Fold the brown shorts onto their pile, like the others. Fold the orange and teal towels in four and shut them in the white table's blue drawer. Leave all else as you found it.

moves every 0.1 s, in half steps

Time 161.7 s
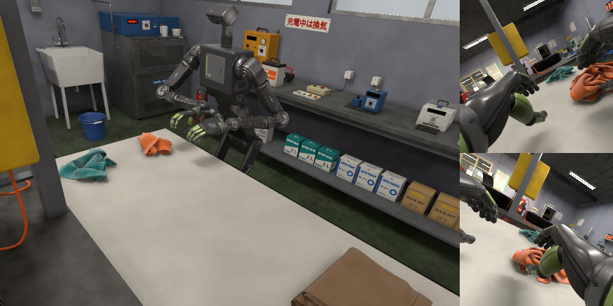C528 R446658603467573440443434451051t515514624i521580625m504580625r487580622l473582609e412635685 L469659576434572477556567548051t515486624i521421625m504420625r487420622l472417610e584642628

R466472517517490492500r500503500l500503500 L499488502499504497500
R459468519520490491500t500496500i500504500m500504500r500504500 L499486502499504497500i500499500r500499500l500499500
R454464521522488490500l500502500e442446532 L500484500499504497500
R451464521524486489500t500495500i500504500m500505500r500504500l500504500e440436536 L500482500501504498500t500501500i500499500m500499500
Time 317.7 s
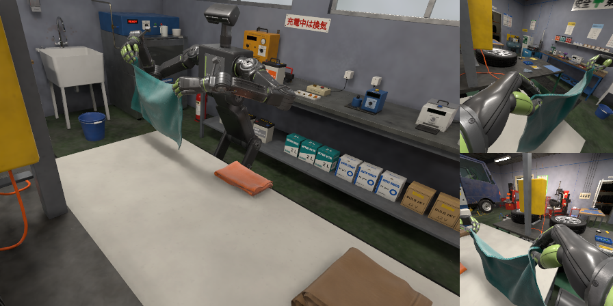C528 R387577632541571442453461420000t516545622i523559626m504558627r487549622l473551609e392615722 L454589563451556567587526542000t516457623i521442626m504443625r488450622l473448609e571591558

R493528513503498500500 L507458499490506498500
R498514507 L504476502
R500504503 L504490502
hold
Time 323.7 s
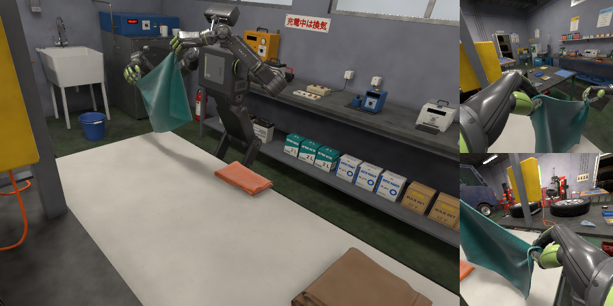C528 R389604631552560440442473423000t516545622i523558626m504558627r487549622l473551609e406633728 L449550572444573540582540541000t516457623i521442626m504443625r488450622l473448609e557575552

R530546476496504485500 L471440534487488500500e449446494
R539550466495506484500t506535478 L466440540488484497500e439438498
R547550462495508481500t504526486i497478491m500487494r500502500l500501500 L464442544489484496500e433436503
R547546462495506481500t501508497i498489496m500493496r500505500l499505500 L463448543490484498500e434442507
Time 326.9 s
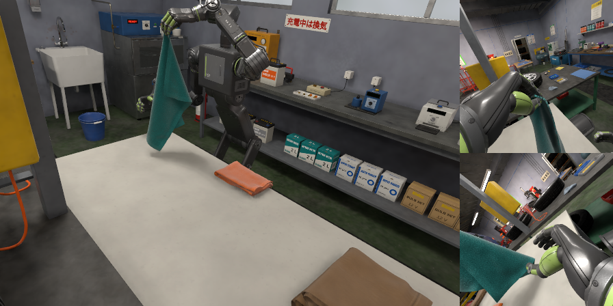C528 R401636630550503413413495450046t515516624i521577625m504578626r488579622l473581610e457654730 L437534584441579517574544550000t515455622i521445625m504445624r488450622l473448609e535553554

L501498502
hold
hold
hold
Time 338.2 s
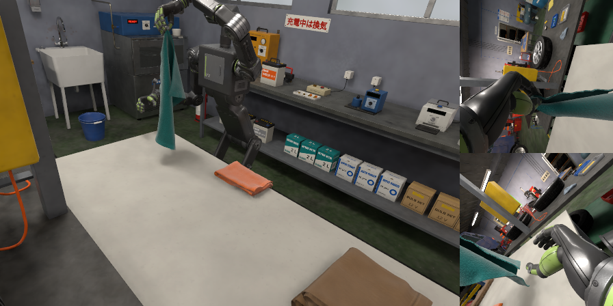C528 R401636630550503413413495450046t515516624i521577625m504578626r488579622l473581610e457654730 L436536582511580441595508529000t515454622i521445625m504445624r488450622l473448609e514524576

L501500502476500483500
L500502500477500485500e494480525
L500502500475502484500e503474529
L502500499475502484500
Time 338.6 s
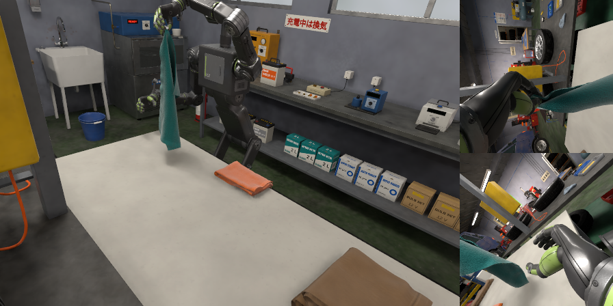C528 R401636630550503413413495450046t515516624i521577625m504578626r488579622l473581610e457653730 L436536581520566427596501527000t516454622i521445625m504445624r488450622l473448609e512519582

L502502499477500485500
L502502499477500485500
L502500499479502486500
L503500500484502490500
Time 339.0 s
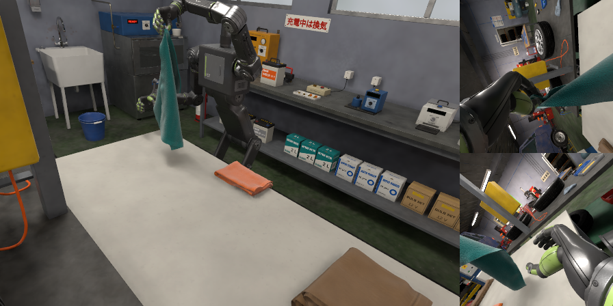C528 R401636630550503413413495450046t515516624i521577625m504578626r488579622l473581610e457653730 L435536580526549417596495527000t516454622i521445625m504445624r488450622l473448609e510518585

L504500499488500492500e497492512
hold
hold
hold
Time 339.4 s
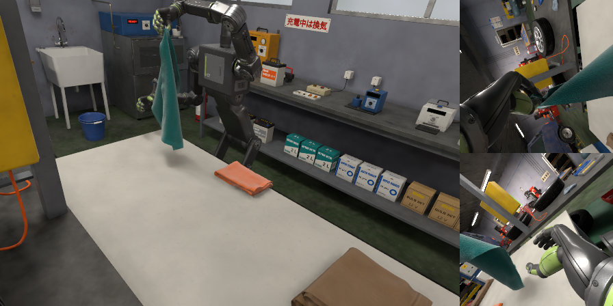C528 R401636630550503413413495450046t515516624i521577625m504578626r488579622l473581610e457653730 L436536580528544414596493527000t516454622i521445625m504445624r488450622l473448609e510517587

L503498500
hold
hold
hold
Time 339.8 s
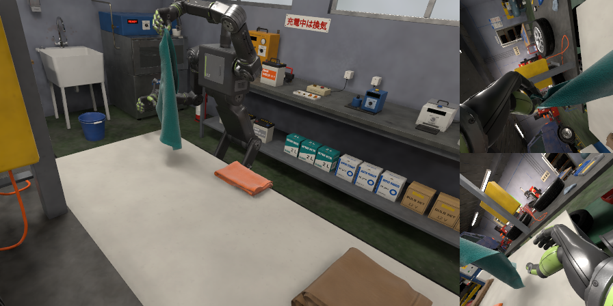C528 R401636630550503413413495450046t515516624i521577625m504578626r488579622l473581610e457653730 L436536580528544415596493527000t516454622i521445625m504445624r488450622l473448609e510517587

L506496501
hold
L504498499
hold
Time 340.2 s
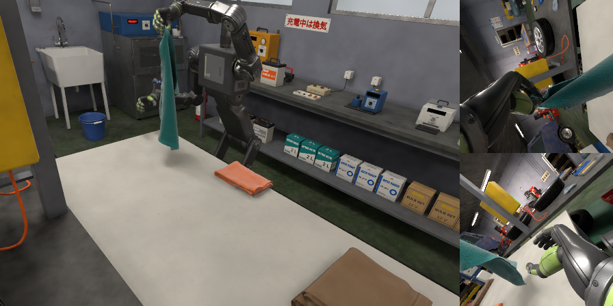C528 R401636630550503413413495450046t515516624i521577625m504578626r488579622l473581610e457653730 L436536580527544415596493527000t516454622i521445625m504445624r488450622l473448609e510517587

hold
hold
hold
hold
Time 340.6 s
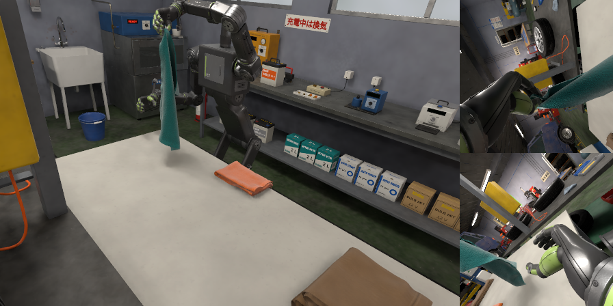C528 R401636630550503413413495450046t515516624i521577625m504578626r488579622l473581610e457653730 L436536580528544415596493527000t516454622i521445625m504445624r488450622l473448609e510517587

hold
hold
hold
hold
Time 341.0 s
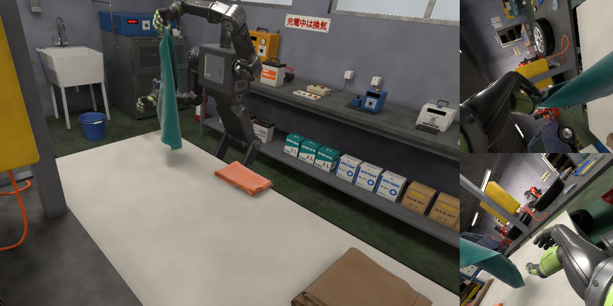C528 R401636630550503413413495450046t515516624i521577625m504578626r488579622l473581610e457653730 L436536580528544415596493527000t516454622i521445625m504445624r488450622l473448609e510517586

hold
hold
hold
hold
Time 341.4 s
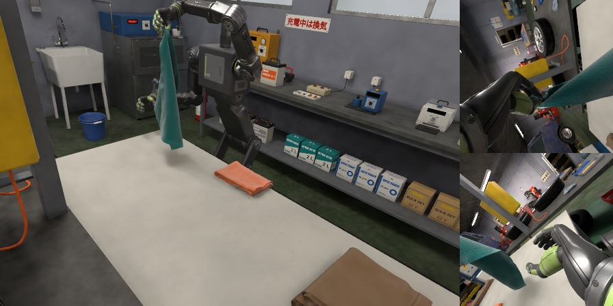C528 R401636630550503413413495450046t515516624i521577625m504578626r488579622l473581610e457653730 L436536580528544415596493527000t516454622i521445625m504445624r488450622l473448609e510517587

hold
hold
hold
hold
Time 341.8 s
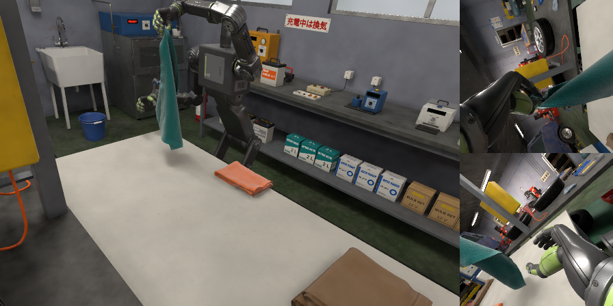C528 R401636630550503413413495450046t515516624i521577625m504578626r488579622l473581610e457653730 L436536580528544415596493527000t516454622i521445625m504445624r488450622l473448609e510517587

hold
hold
hold
hold
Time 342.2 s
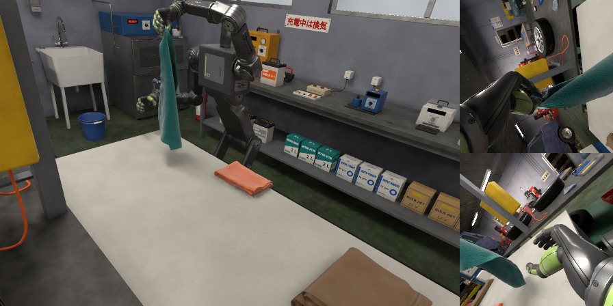C528 R401636630550503413413495450046t515516624i521577625m504578626r488579622l473581610e457653730 L436536580528544415596493527000t516454622i521445625m504445624r488450622l473448609e510517587

hold
hold
hold
hold
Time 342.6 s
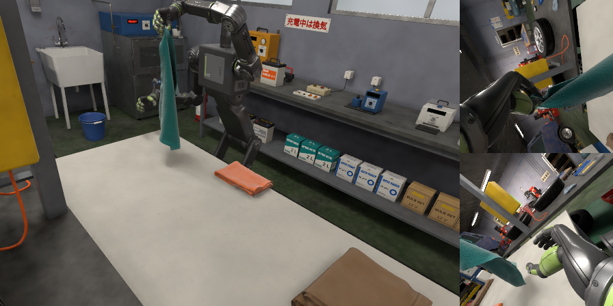C528 R401636630550503413413495450046t515516624i521577625m504578626r488579622l473581610e457653730 L436536580528544415596493527000t516454622i521445625m504445624r488450622l473448609e510517587

hold
hold
hold
hold
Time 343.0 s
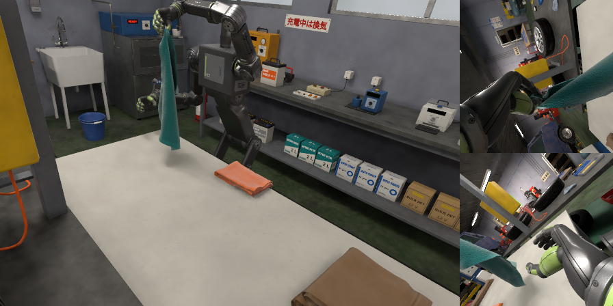C528 R401636630550503413413495450046t515516624i521577625m504578626r488579622l473581610e457653730 L436536580528544415596493527000t516454622i521445625m504445624r488450622l473448609e510517587

hold
hold
hold
hold
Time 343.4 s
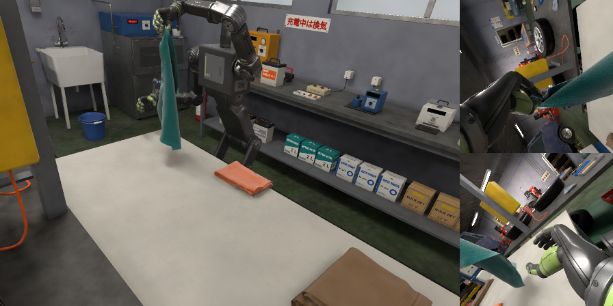C528 R401636630550503413413495450046t515516624i521577625m504578626r488579622l473581610e457653730 L436536580528544415596493527000t516454622i521445625m504445624r488450622l473448609e510517587

hold
hold
hold
hold
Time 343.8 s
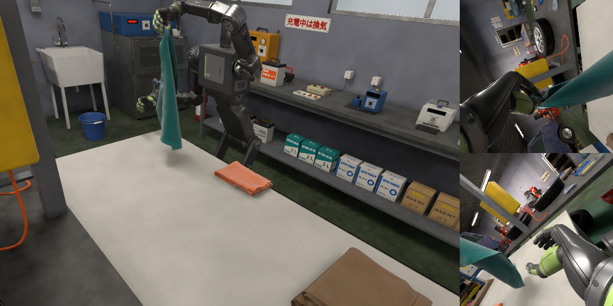C528 R401636630550503413413495450046t515516624i521577625m504578626r488579622l473581610e457653730 L436536580528544415596493527000t516454622i521445625m504445624r488450622l473448609e510517587

hold
hold
hold
hold
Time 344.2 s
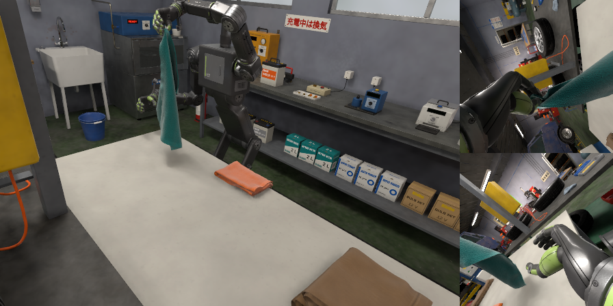C528 R401636630550503413413495450046t515516624i521577625m504578626r488579622l473581610e457653730 L436536580528544415596493527000t516454622i521445625m504445624r488450622l473448609e510517587

hold
hold
hold
hold
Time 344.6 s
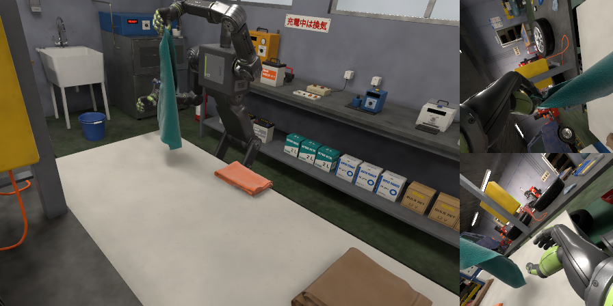C528 R401636630550503413413495450046t515516624i521577625m504578626r488579622l473581610e457653730 L436536580528544415596493527000t516454622i521445625m504445624r488450622l473448609e510517587

hold
hold
L504496499504500502500
L504496499510498502500
L503496500517498505500
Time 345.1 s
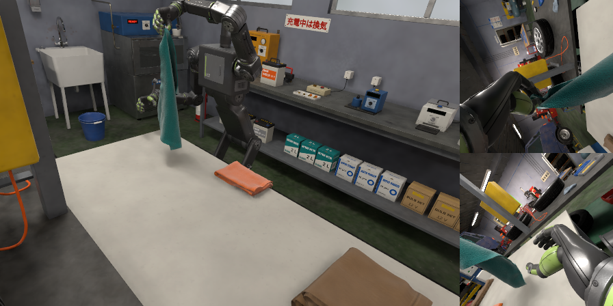C528 R401636630550503413413495450046t515516624i521577625m504578626r488579622l473581610e457653730 L436536580528547416596493527000t516454622i521445625m504445624r488450622l473448609e510517586

L504496502522498505500
L504494499525498506500
L504492499525498506500
L504494499526498507500
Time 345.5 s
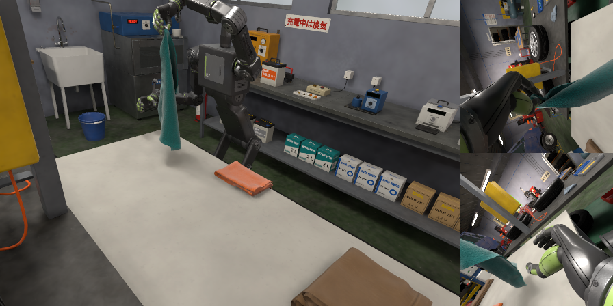C528 R401636630550503413413495450046t515516624i521577625m504578626r488579622l473581610e457653730 L436536580527563427596491527000t515454622i521445625m504445624r488450622l473448609e510518584

L504496499526498507500
L504496499526498507500
L504494499526496507500
L504494499526496507500
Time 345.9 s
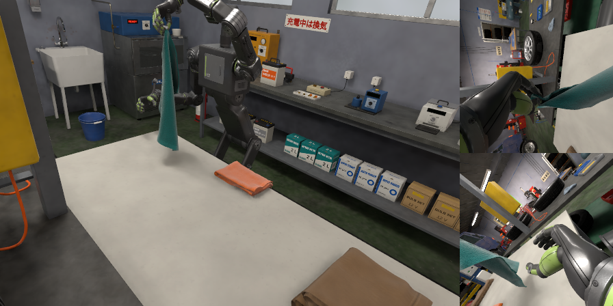C528 R401636630550503413413495450046t515516624i521577625m504578626r488579622l473581610e457653730 L436536580524577442596491528000t515454622i521446625m504445624r488450622l473448609e511520581

L504496499525498506500
L503496500525498506500
L503496500522498505500
L504496499517498505500
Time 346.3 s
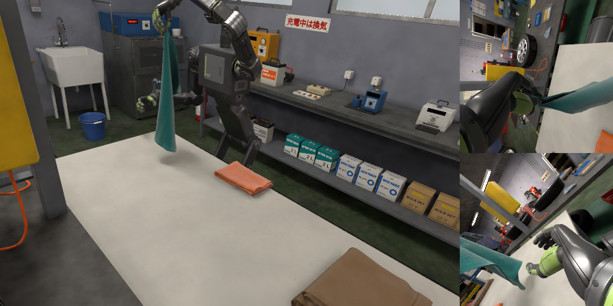C528 R401636630550503413413495450046t515516624i521577625m504578626r488579622l473581610e457653730 L436536581522588458596490528000t515454622i521446625m504445624r488450622l473448609e511523578

L504496499514500504500
hold
hold
hold
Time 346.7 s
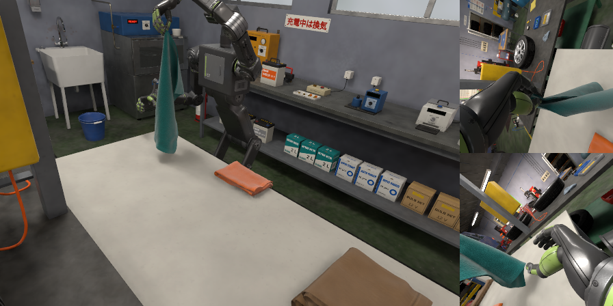C528 R401636630550503413413495450046t515516624i521577625m504578626r488579622l473581610e457653730 L436535581520591463596490527000t515454622i521446625m504445624r488450622l473448609e511523577

hold
hold
R503498500
hold
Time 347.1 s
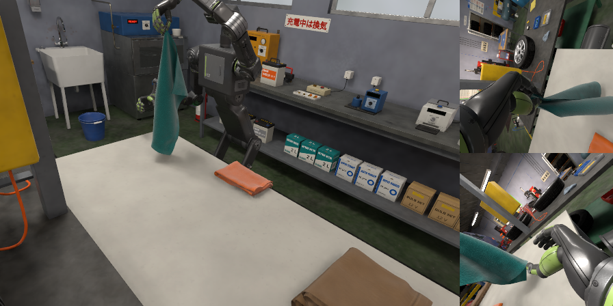C528 R401636630550503413413495450046t515516624i521577625m504578626r488579622l473581610e457653730 L436536581520591463596490527000t515454622i521446625m504445624r488450622l473448609e511523577

hold
hold
hold
hold
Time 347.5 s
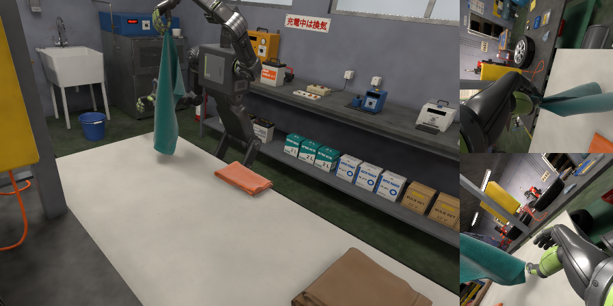C528 R401636630550503413413495450046t515516624i521577625m504578626r488579622l473581610e457653730 L436536581520591463596490527000t515454622i521446625m504445624r488450622l473448609e511523577

hold
hold
hold
hold
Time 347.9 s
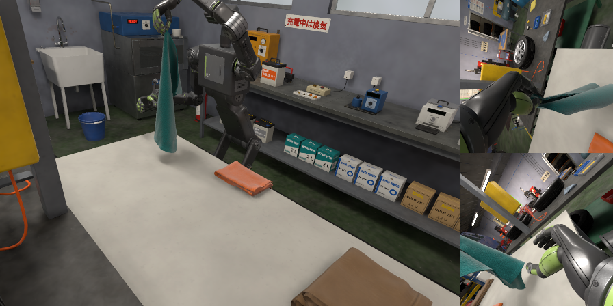C528 R401636630550503413413495450046t515516624i521577625m504578626r488579622l473581610e457653730 L436536581520591463596490527000t515454622i521446625m504445624r488450622l473448609e511523577

hold
hold
hold
hold
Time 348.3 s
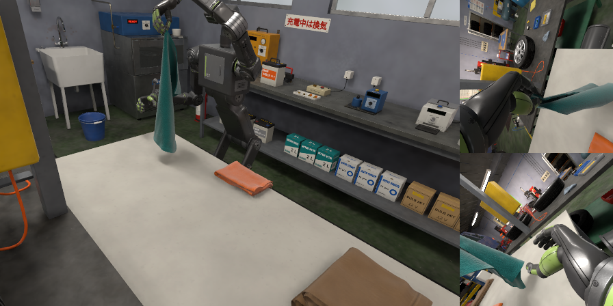C528 R401636630550503413413495450046t515516624i521577625m504578626r488579622l473581610e457653730 L436536581520591463596490527000t515454622i521446625m504445624r488450622l473448609e511523577

hold
hold
hold
hold
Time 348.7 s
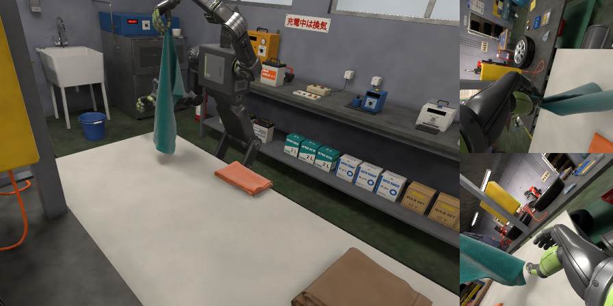C528 R401636630550503413413495450046t515516624i521577625m504578626r488579622l473581610e457653730 L436536581520591463596490527000t515454622i521446625m504445624r488450622l473448609e511523577

hold
hold
hold
hold
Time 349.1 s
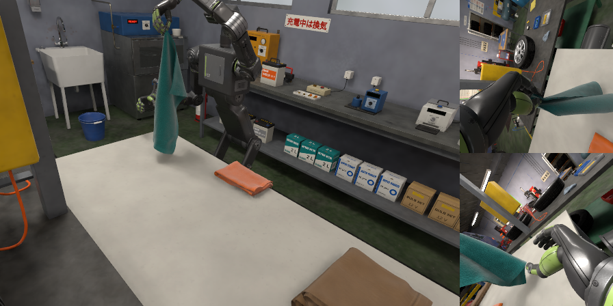C528 R401636630550503413413495450046t515516624i521577625m504578626r488579622l473581610e457653730 L436536581520591463596490527000t515454622i521446625m504445624r488450622l473448609e511523577

hold
hold
hold
hold
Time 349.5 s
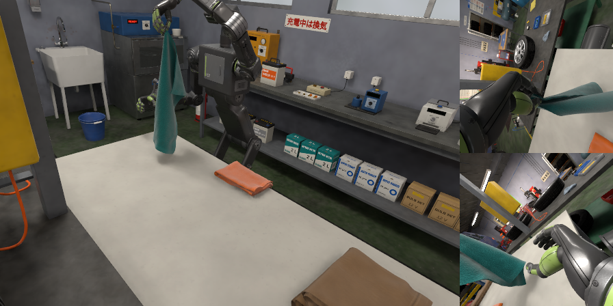C528 R401636630550503413413495450046t515516624i521577625m504578626r488579622l473581610e457653730 L436536581520591463596490527000t515454622i521446625m504445624r488450622l473448609e511523577

hold
hold
hold
hold
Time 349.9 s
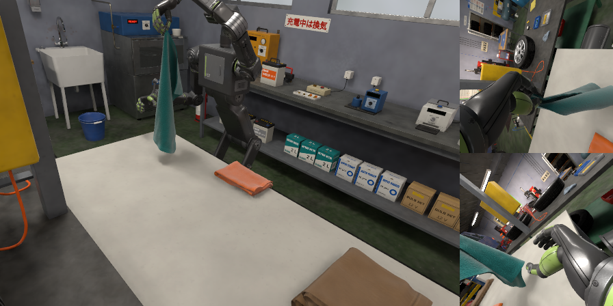C528 R401636630550503413413495450046t515516624i521577625m504578626r488579622l473581610e457653730 L436536581520591463596490527000t515454622i521446625m504445624r488450622l473448609e511523577

hold
hold
hold
hold
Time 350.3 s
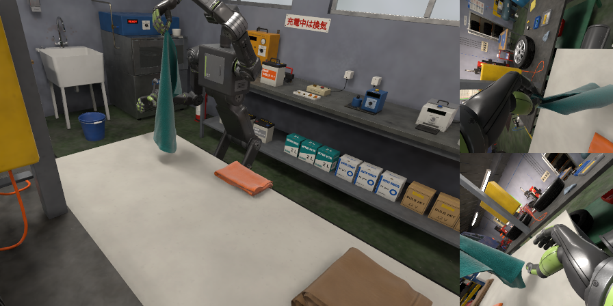C528 R401636630550503413413495450046t515516624i521577625m504578626r488579622l473581610e457653730 L436536581520591463596490527000t515454622i521446625m504445624r488450622l473448609e511523577

hold
hold
hold
hold
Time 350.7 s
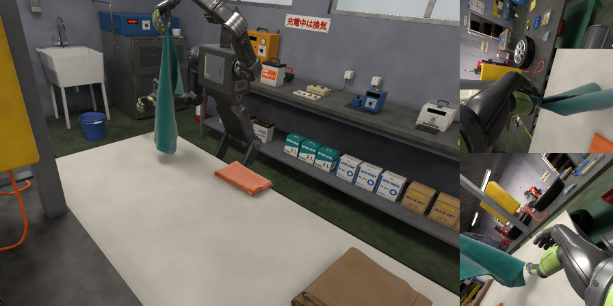C528 R401636630550503413413495450046t515516624i521577625m504578626r488579622l473581610e457653730 L436536581520591463596490527000t515454622i521446625m504445624r488450622l473448609e511523577

hold
hold
hold
hold
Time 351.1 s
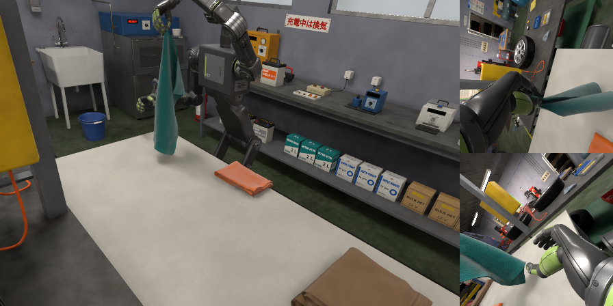C528 R401636630550503413413495450046t515516624i521577625m504578626r488579622l473581610e457653730 L436536581520591463596490527000t515454622i521446625m504445624r488450622l473448609e511523577

hold
hold
hold
hold
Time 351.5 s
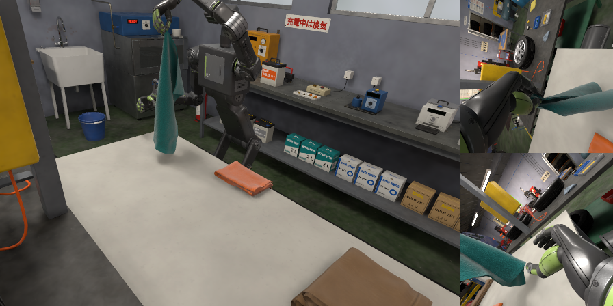C528 R401636630550503413413495450046t515516624i521577625m504578626r488579622l473581610e457653730 L436536581520591463596490527000t515454622i521446625m504445624r488450622l473448609e511523577

hold
hold
hold
hold
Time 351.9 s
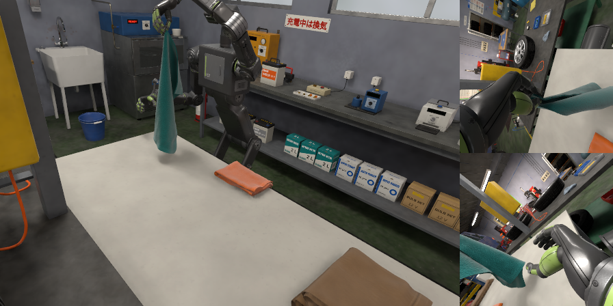C528 R401636630550503413413495450046t515516624i521577625m504578626r488579622l473581610e457653730 L436536581520591463596490527000t515454622i521446625m504445624r488450622l473448609e511523577

hold
hold
hold
hold
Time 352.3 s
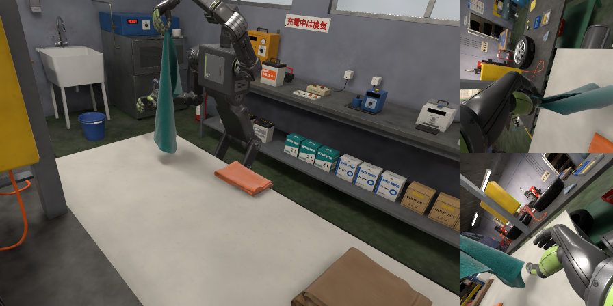C528 R401636630550503413413495450046t515516624i521577625m504578626r488579622l473581610e457653730 L436536581520591463596490527000t515454622i521446625m504445624r488450622l473448609e511523577

hold
hold
hold
hold
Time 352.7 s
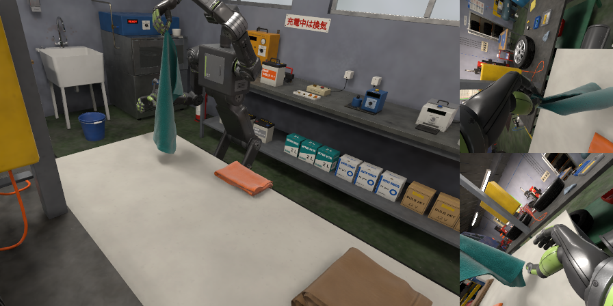C528 R401636630550503413413495450046t515516624i521577625m504578626r488579622l473581610e457653730 L436536581520591463596490527000t515454622i521446625m504445624r488450622l473448609e511523577

hold
hold
hold
hold
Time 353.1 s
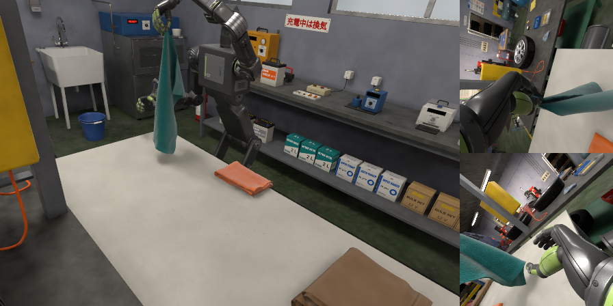C528 R401636630550503413413495450046t515516624i521577625m504578626r488579622l473581610e457653730 L436536581520591463596490527000t515454622i521446625m504445624r488450622l473448609e511523577

hold
hold
hold
hold
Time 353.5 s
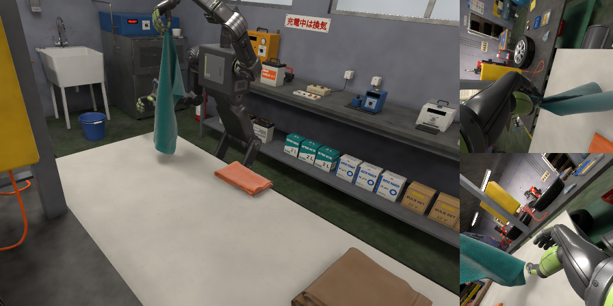C528 R401636630550503413413495450046t515516624i521577625m504578626r488579622l473581610e457653730 L436536581520591463596490527000t515454622i521446625m504445624r488450622l473448609e511523577

hold
hold
hold
hold
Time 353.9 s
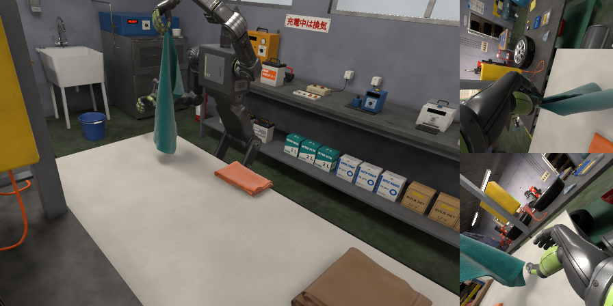C528 R401636630550503413413495450046t515516624i521577625m504578626r488579622l473581610e457653730 L436536581520591463596490527000t515454622i521446625m504445624r488450622l473448609e511523577

hold
hold
hold
hold
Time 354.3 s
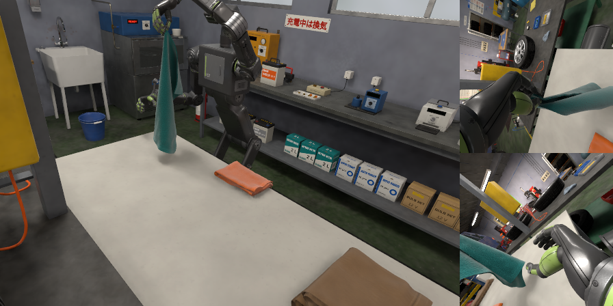C528 R401636630550503413413495450046t515516624i521577625m504578626r488579622l473581610e457653730 L436536581520591463596490527000t515454622i521446625m504445624r488450622l473448609e511523577

hold
hold
hold
L504498502499502496500e501494507
L501500502498506491500
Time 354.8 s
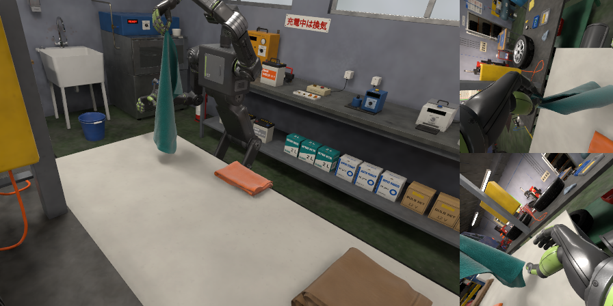C528 R401636630550503413413495450046t515516624i521577625m504578626r488579622l473581610e457653730 L436536581522590462596487526000t515454622i521446625m504445624r488450622l473448609e511523578

L500500503496510488500
L501500502493510485500
L501500502493512482500
L501500502492514481500e485490520
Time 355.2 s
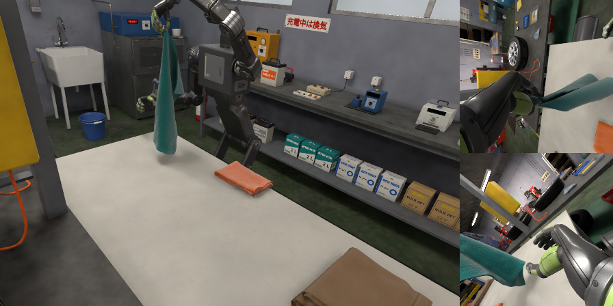C528 R401636630550503413413495450046t515516624i521577625m504578626r488579622l473581610e457653730 L435536581529585456595477519000t515454622i521446625m504445624r488450622l473448609e508522580

L503502503491514479500e490484523
L501500504492516481500
L501500504494516479500e488490523
L501502502494514479500e488488527
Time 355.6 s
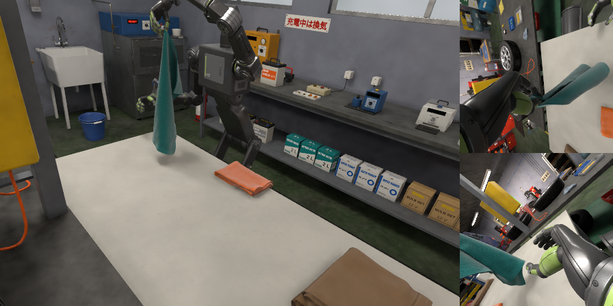C528 R401636630550503413413495450046t515516624i521577625m504578626r488579622l473581610e457653730 L435536581537577448592462509000t515454622i521446625m504445624r488450622l473448609e505520585

L501502502492514481500
L503502503492514481500
L503502500492514481500
L501502502493512482500e489494519
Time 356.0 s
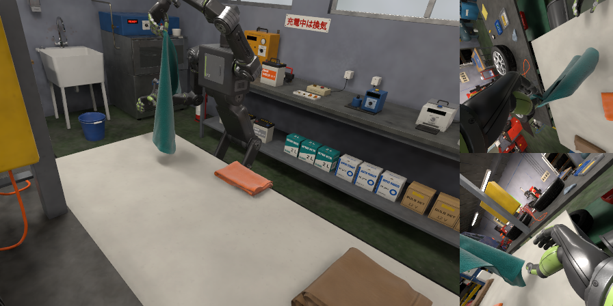C528 R401636630550503413413495450046t515516624i521577625m504578626r488579622l473581610e457653730 L435537581542568439586449503000t515453622i521446625m504445624r488450622l473448609e502519589

L503500500494510487500
L504498502495508491500e497492515
L504500502498504494500
hold
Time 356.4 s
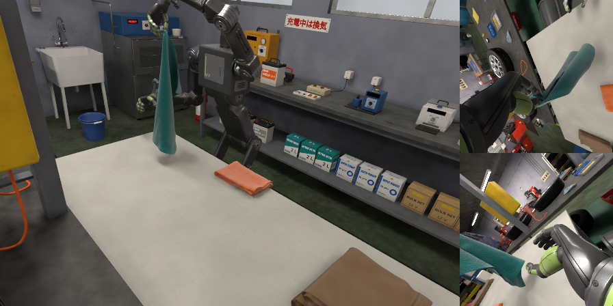C528 R401636630550503413413495450046t515516624i521577625m504578626r488579622l473581610e457654730 L435537581543563436583444500000t515453622i521446625m504445624r488450622l473448609e501517592

L504498499
hold
hold
hold
